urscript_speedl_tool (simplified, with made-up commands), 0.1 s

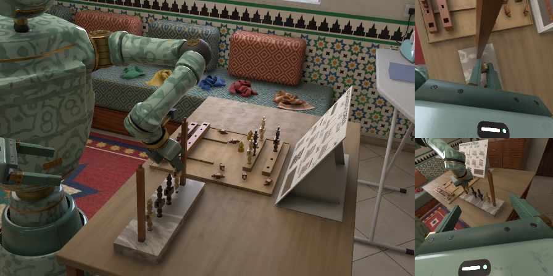R -304 488 777, 86 33 38, 40 0 -91, 110. L -52 629 1037, 39 82 41, 72 1 -70, 13. Base. Camera 752, 3 46 89, 100 -6 0

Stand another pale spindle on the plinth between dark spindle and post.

right: speedl(in_tool([0.000, 0.000, 0.000, 0.00, 0.00, 0.00]), a=5)
right: rq_move(0)
left: speedl(in_tool([-0.016, 0.013, 0.012, -0.01, 0.12, -0.01]), a=5)
left: rq_move(255)
set_base([0.000, 0.000, 0.00])
